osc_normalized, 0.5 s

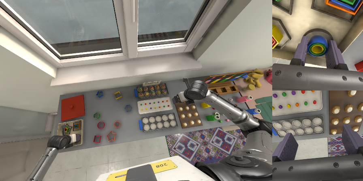R 320 -340 236, 0 0 -100, 0 -100 0, 94. L 225 467 24, 0 0 -100, 12 -99 0, 39. Head -12 69. Camera 215 -11 839, 36 -7 -93, -20 -98 0

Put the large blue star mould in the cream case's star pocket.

[0.000, 0.000, 0.000, 0.000, 0.000, 0.000, -1.00, 0.001, 0.000, 0.028, 0.000, 0.000, 0.000, -0.16, 0.000, 0.000]
